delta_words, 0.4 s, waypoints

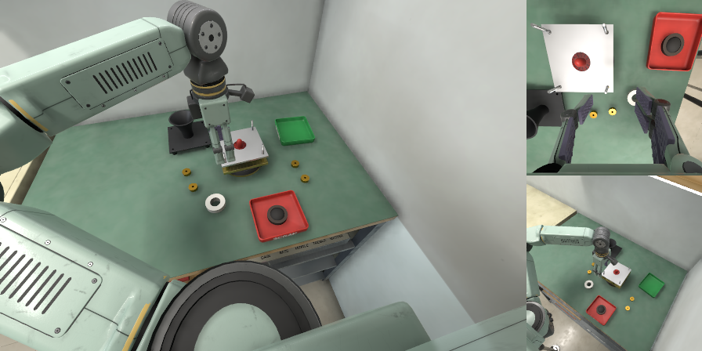R -102 367 381, 0 100 1, 31 1 -95, 68. Base. Head -15 52. Camera 519, 0 79 62, 100 0 0

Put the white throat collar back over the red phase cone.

R left 26 down 33 near 70 tipaway 0 B500500500
